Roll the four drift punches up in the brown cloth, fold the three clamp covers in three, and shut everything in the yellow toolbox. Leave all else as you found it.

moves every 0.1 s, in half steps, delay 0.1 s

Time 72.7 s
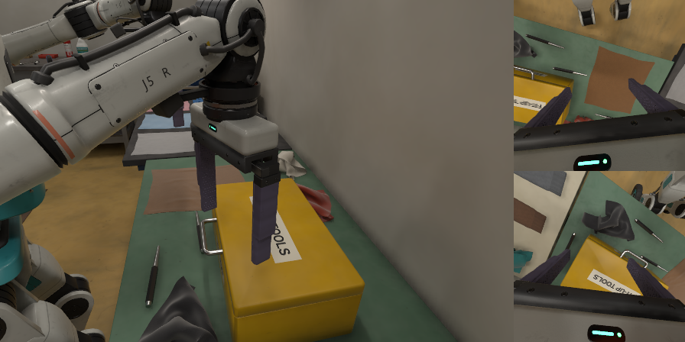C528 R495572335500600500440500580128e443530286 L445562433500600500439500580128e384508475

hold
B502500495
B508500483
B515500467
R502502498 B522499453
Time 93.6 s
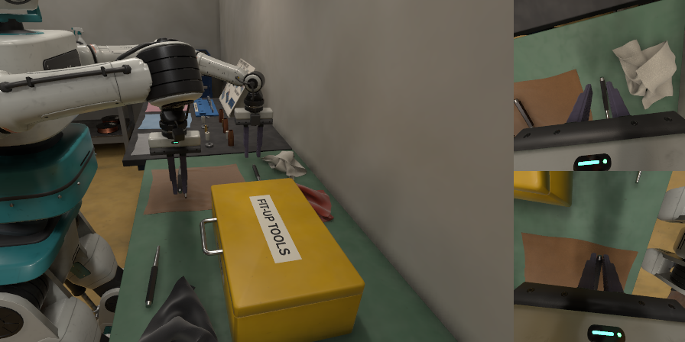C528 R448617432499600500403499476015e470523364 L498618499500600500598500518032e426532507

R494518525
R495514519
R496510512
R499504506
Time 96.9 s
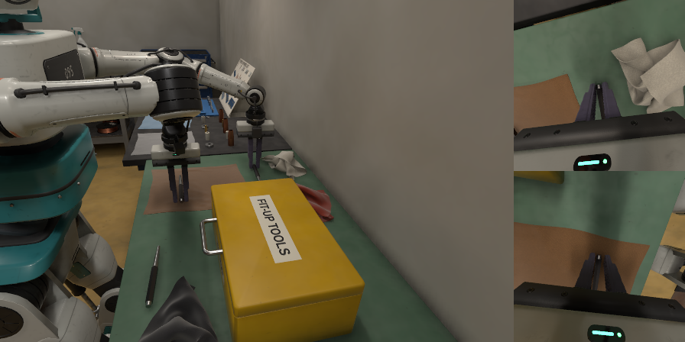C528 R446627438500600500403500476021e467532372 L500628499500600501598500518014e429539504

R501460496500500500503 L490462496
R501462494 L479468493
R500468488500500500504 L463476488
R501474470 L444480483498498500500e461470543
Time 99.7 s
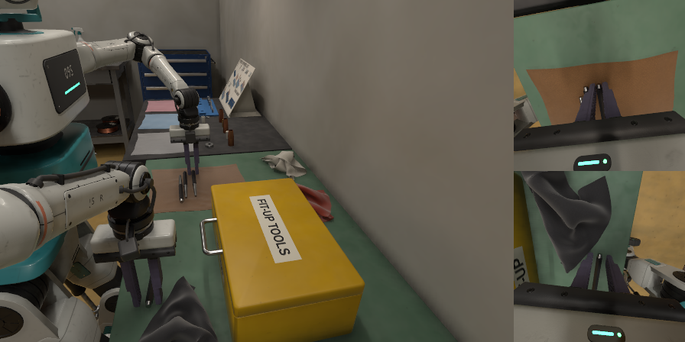C528 R452628348500600500402500482029e442534278 L446629483500600500597500524014e396529529

hold
R500502500
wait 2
R500500500500500500471 L500500500500500500510
L500500500500500500506
hold
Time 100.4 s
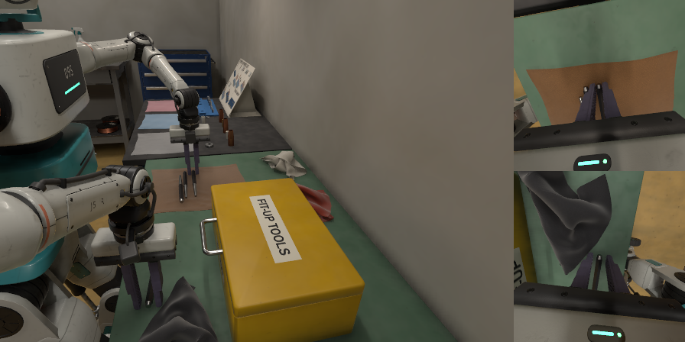C528 R452629348500600500402500482029e443534278 L446629483500600501597500524014e396529529

hold
hold
hold
hold
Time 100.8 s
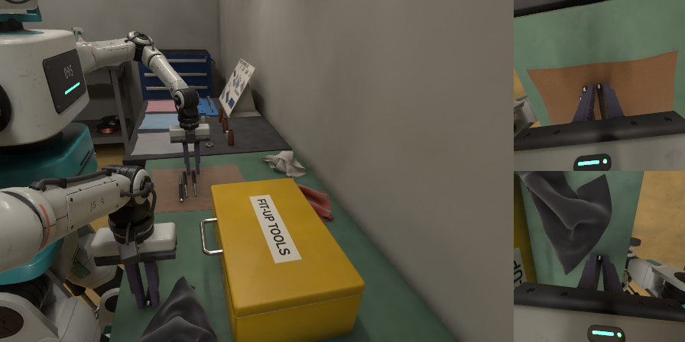C528 R452629348500600500402500482015e443534278 L446629483500600500597500524020e396529529

hold
R500488500 L500492500
R500476502 L500482500
R501466504 L500472500
R503460507 L498468502
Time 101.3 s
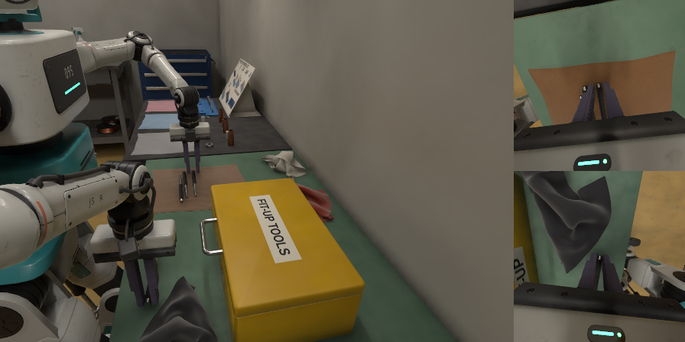C528 R452627348500600500402500482015e442534278 L446627483500600500597500524020e396529529

R503464519 L500466502
R501472531 L498466502500500500503e492482501
R502478551 L490468500
R503480571 L476472500500500500506
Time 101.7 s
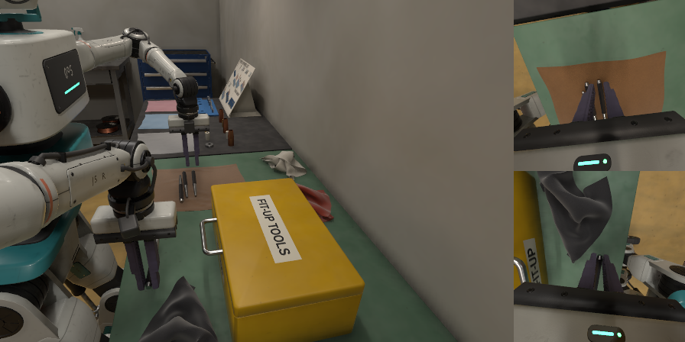C528 R452619352500600500402500482015e445531280 L446619483500600500597500524020e393526530

R502482589500498500500e579482589 L462476500
R500484601502496500500e575480601 L449480500500500500503
R500486605e564486609 L442484497
R500488605e552492607 L442488495
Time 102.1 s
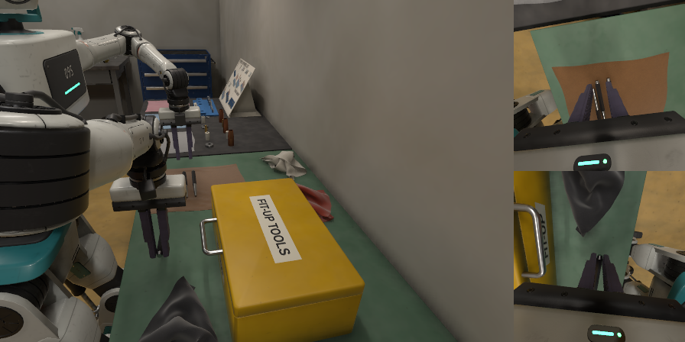C528 R453615371500600499402500480015e462527300 L438614483501600500597499524029e385525532

R500492601502498500500e541498603 L446496494
R501496595e530502596 L450504494500500502504
R502500589502498500500e521504588 L455510493
R503502587e513506585 L459512492e469526503
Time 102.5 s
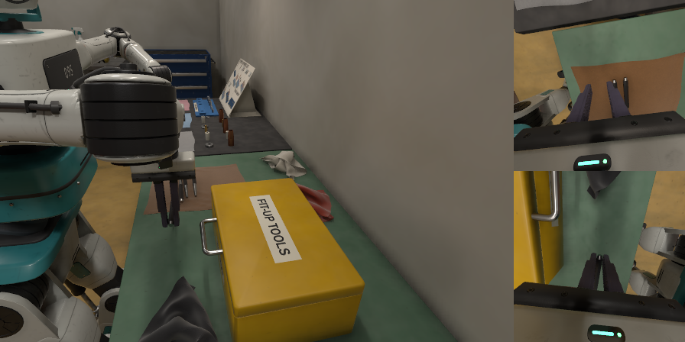C528 R453614393500600499402499479015e472526324 L426613482501600500597499524033e375527534

R502504589504498499500e505510586 L469510493
R502506591504496499500e501512583 L478508497e481512503
R502508589e497514583 L490504498e496498499
R501510587502498500500e492512580
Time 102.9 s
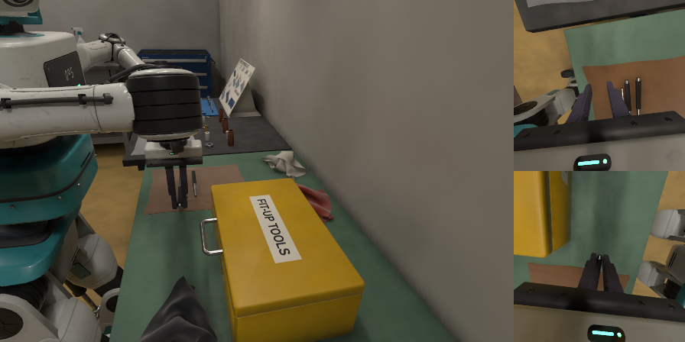C528 R453615413500600499403499477015e474528344 L419615481501600500597499524033e369531535

R500512579 Le502500500
R501512569502498498500e489520559
R504514555e489524545
R502518541e491518535
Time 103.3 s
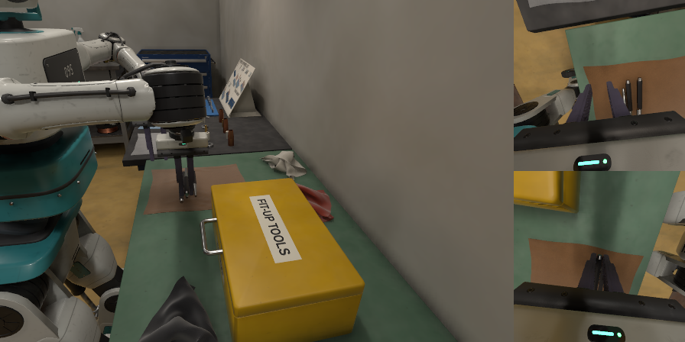C528 R453617431499600499403499476015e471531361 L418615481500600500597500524033e369530535

R501516531e492512525
R499518520e493510519
R500522512
R501524508
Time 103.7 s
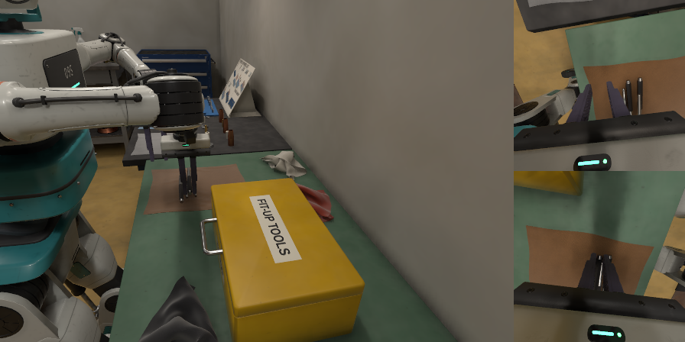C528 R453621438500600500403500476015e469535368 L418615481500600500597500524033e369531535

R499522506
R499518504
R500516500
R500512500
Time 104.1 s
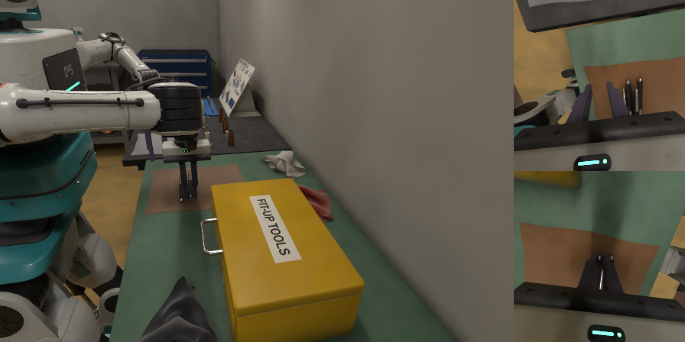C528 R453626440500600500403500476015e468538369 L418615481500600500597500524033e369531535

R500508500
R500506500
hold
hold
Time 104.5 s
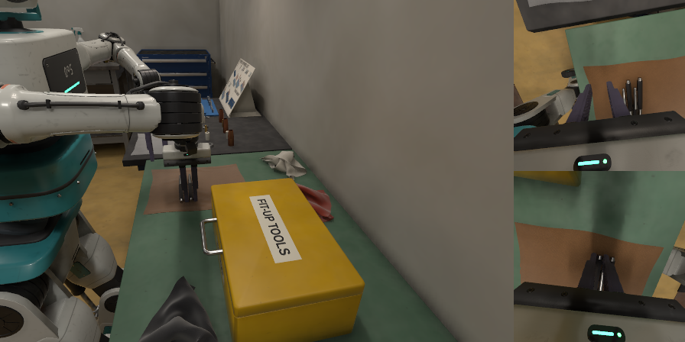C528 R453629440500600500403500476015e468539370 L418615481500600500597500524033e369531535

hold
hold
R500500500500500500510
R500500500500500500506
hold
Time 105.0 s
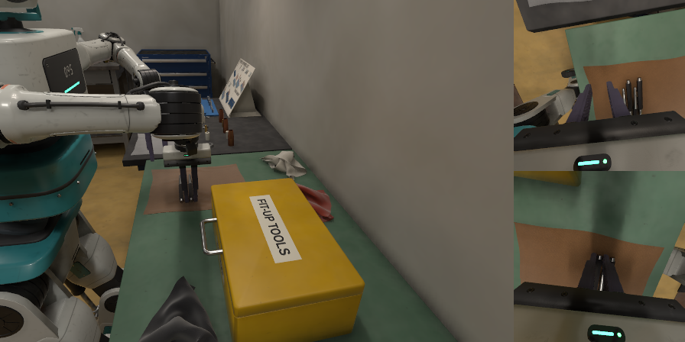C528 R453629440500600500403500476015e468539370 L418615481500600500597500524033e369531535

hold
hold
hold
hold
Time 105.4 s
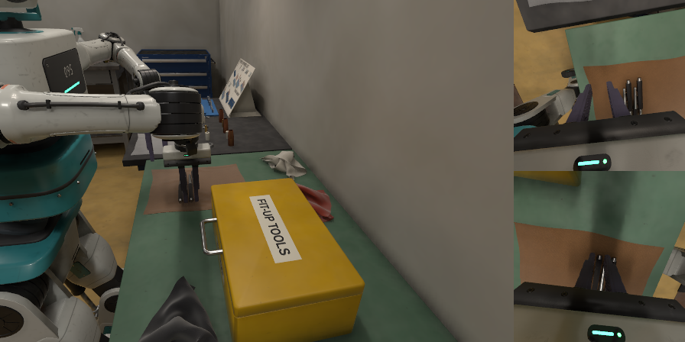C528 R453629440500600500403500476021e468539370 L418615481500600500597500524033e369531535

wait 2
R500492500
R500482500
R500472498
R500468498500500500503
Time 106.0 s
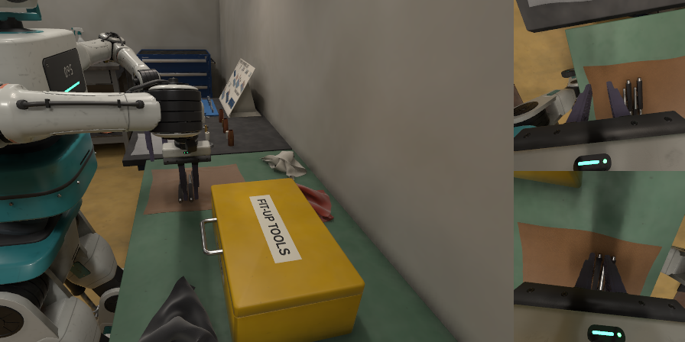C528 R453626440500600500403500476021e468538369 L418615481500600500597500524033e369531535

R498466498
R495466495500500500505
R481468491
R466470487500500502504e500476498
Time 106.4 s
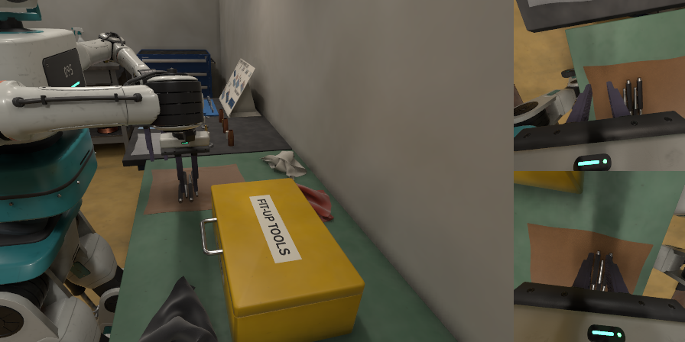C528 R452619439500600500403500476026e469534368 L418615481500600500597500524033e369531535

R454474483
R447482480
R448492482
R452498486498500500504
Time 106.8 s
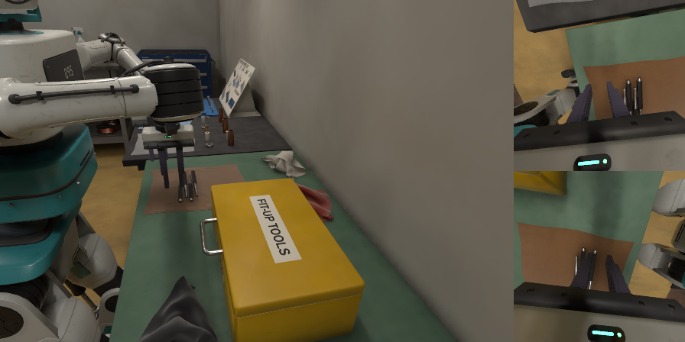C528 R442614435500600500403500476030e469530366 L418615481500600500597500524033e369531535

R453502489
R459506490
R469508491
R477506492
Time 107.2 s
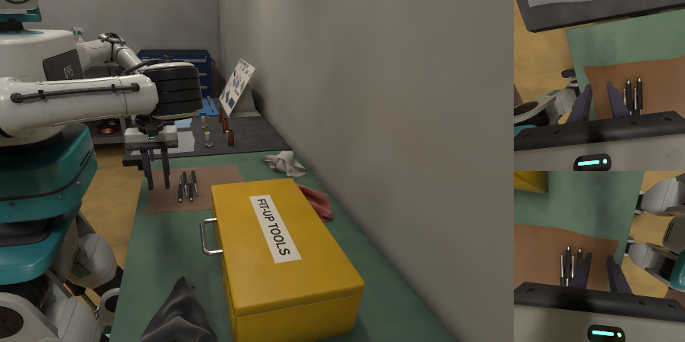C528 R432614432500600500403500476034e469530369 L418615481500600500597500524033e369531535

R486504496
hold
hold
hold
hold
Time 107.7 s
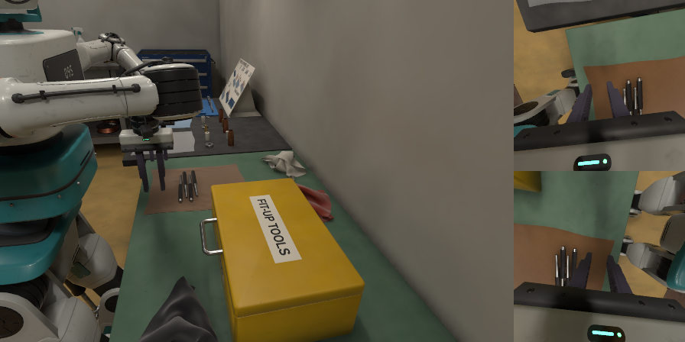C528 R430615432500600500403500476034e468530369 L418615481500600500597500524033e369531535

L502500500 B500500502
R502500498 L504500499 B500500505
R503500496500502500500 L505500497500502500500 B500500508
R503500494 L507500495 B500500511
R503500492500504500500 L509500495500504500500 B500500514
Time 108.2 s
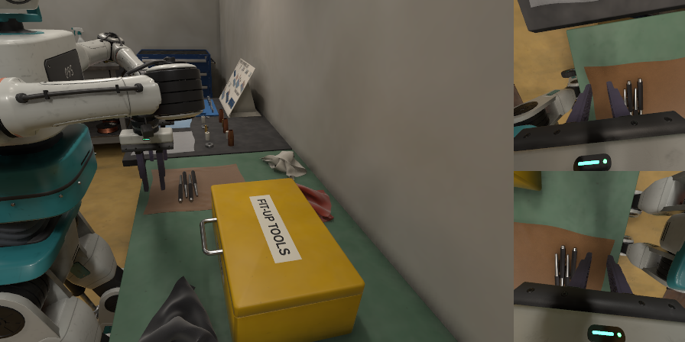C528 R430615432500600500403500475034e469530370 L417615481500600500597500525033e368531535

R505500491500504500500 L511500494500504500500 B500500516
R506500489500504500500 L515500492500504500500 B500500518
R508500487500506500500e506492485 L518500491500506500500 B500500520
R510500487500508500500e504490488 L520500489500508500500 B500500521
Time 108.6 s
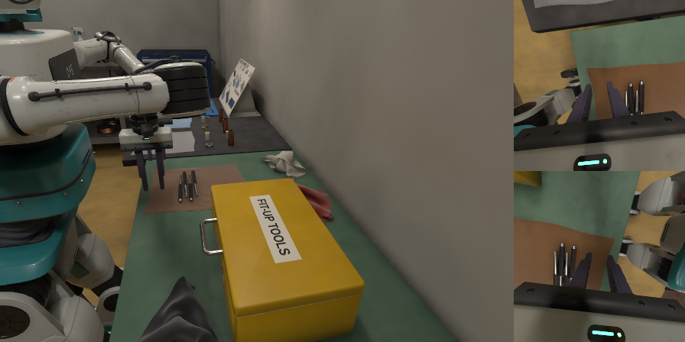C528 R429615433500600500404500473034e471530373 L416615482500600500596500527033e366530535

R508500485500508500500 L522502487500508500500e533488499 B500500521
R509500483500508500500 L522500487500508500500e537486496 B500500521
R511498483500508500500 L524498488500508500500 B500500521
R511500483500508500500 L524500488500508500500 B500500520
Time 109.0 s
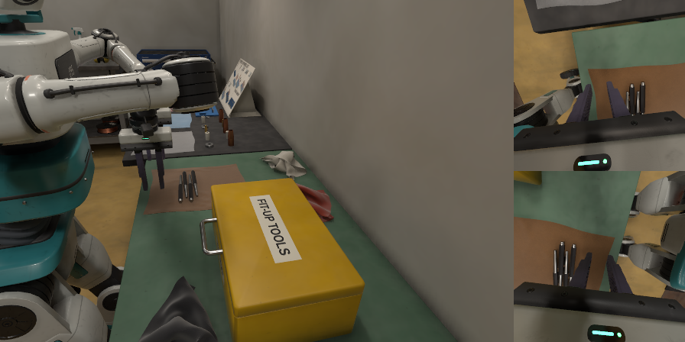C528 R429615434500600500404500473034e474529376 L415615482500600501596500528033e364528534

R510500485500506500500 L522502487500508500500 B500500519
R510500485500506500500 L522500487500506500500 B500500517
R508500485500508500500 L522500487500506498500 B500500514
R508500487500508500500 L520500489500506498500 B500500511
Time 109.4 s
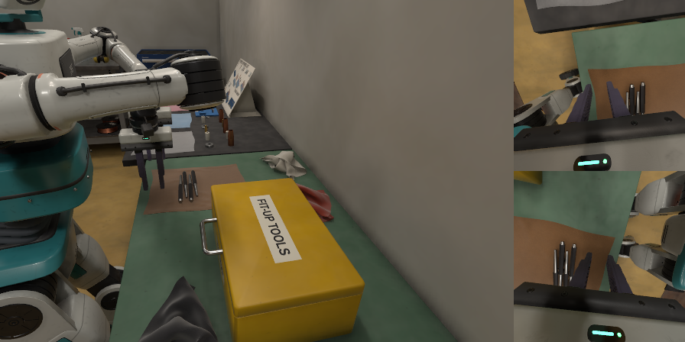C528 R429615434500600500404500472034e477528379 L415615482500600501596500528033e364526533

R508500487 L516500490500506500500 B500500508
R506500489500504500500 L513500492 B500500505
R503500492 L511500496498504500500
R503500494498502500500 L507500497
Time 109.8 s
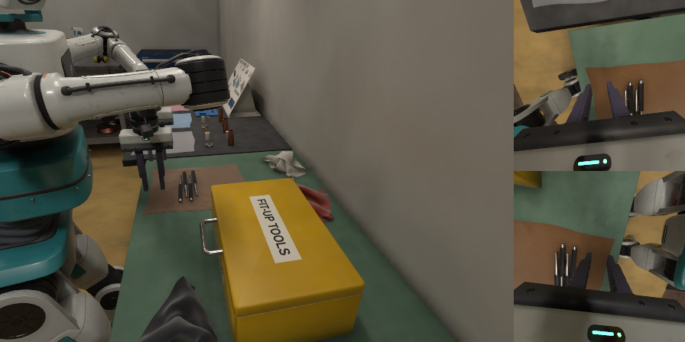C528 R429615432500600500403500474034e478528379 L417615481500600501597500526033e366526532

R503500496498502500500 L505500497500502500500
R502500498500502500500
hold
hold
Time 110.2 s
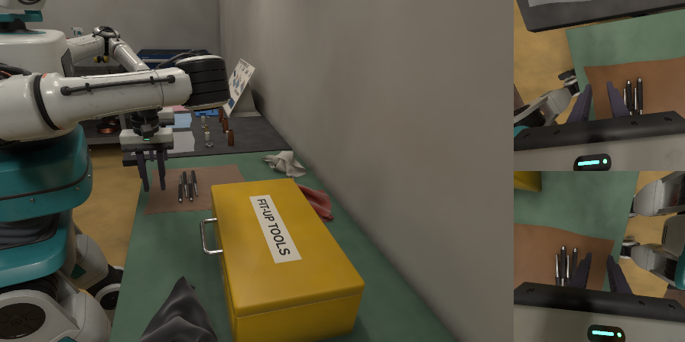C528 R430615432500600500403500476034e479528378 L418615481500600500597500525033e367526531

R500502500 L500502500
R498510500 L498510498
R494518499 L497518495
R492528499 L497528495
R490536498500498500500 L495534495
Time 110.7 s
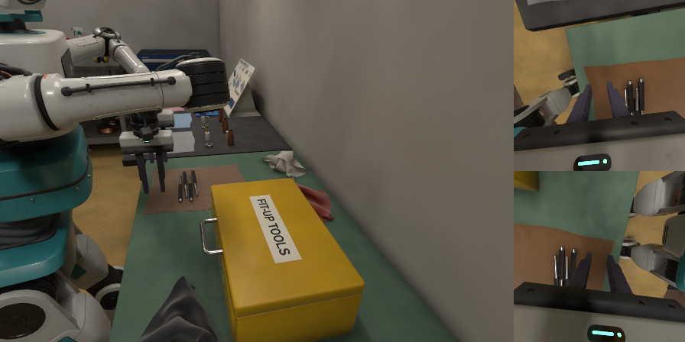C528 R429617431500600500403500476034e479529378 L418617480500600500597500525033e368527531

R490538498 L495536495
R492534499 L497534495
R496528499 L499526496
R498520500 L498520498
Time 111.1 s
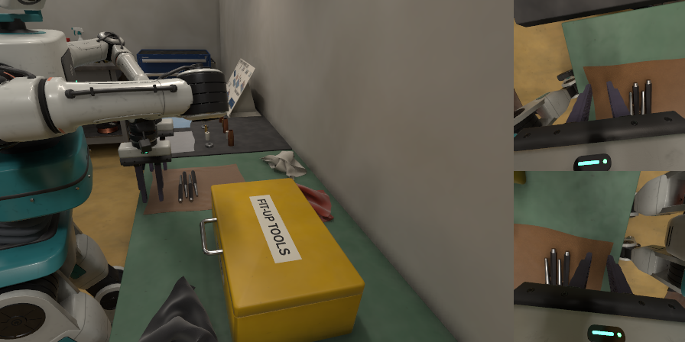C528 R427625431500600500403500475034e478534381 L417625479500600500597500525033e370531531

R500516500 L500516500
R500514500 L500514500
R500510500 L500510500
R500506500 L500508500
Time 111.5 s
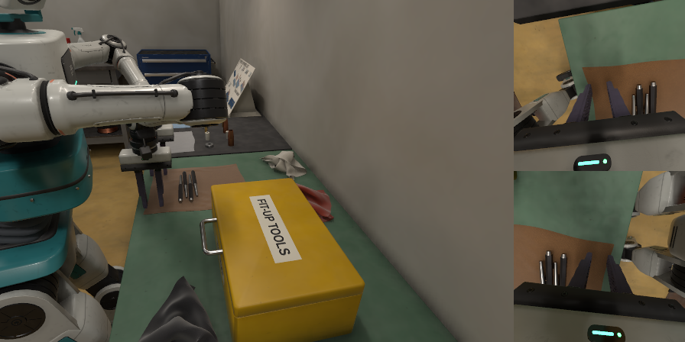C528 R427629431500600500403500475034e478537381 L417629479500600500597500525033e371533531

R500504500
hold
hold
R500504500500500500497 L500504500500498500497
hold
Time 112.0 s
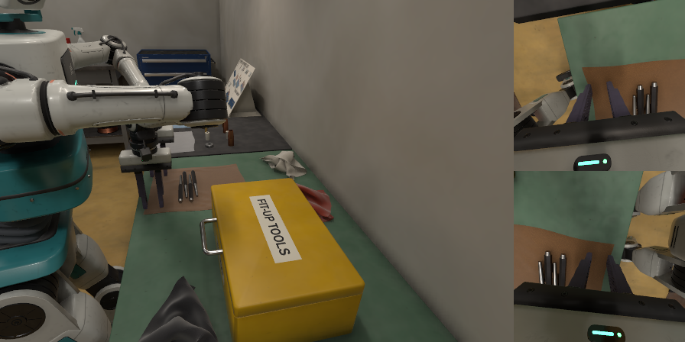C528 R427630431500600500403500475034e477537381 L417630479500600500597500525033e371533531

hold
hold
hold
R502504500500500500497 L500504502500500500497
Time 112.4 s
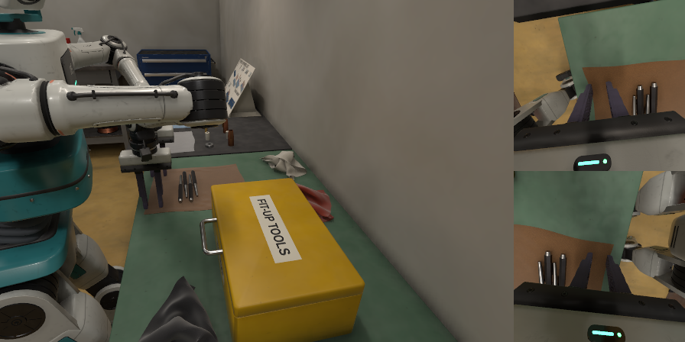C528 R427630431500600500403500475031e477537381 L417630479500600500597500525031e371533531

hold
hold
R502504500500500500497 L500504502500500500497
R504504501 L502504502
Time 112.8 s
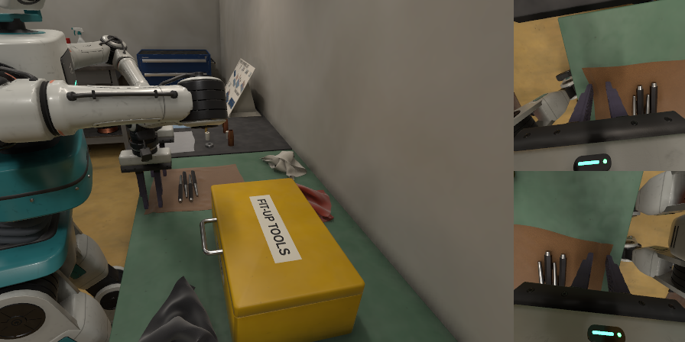C528 R427630431500600500403500475025e478537381 L417630479500600500597500525025e371533531

R504504501500500500497 L504504503500500500497
R506504501 L504504503
R506504501500500498497 L504504501500500500497
R506504501 L506504501
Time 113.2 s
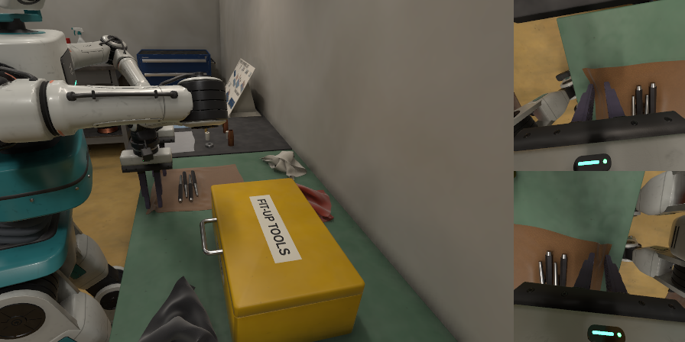C528 R428630431500600500403500475020e478537381 L417630479500600500597500525020e371533531

R506504501498500500496 L504504503500500500496
R508504501 L504504503
R506504501500500500496 L504504503500500500496e504496499
R506504501 L506504503e506492499
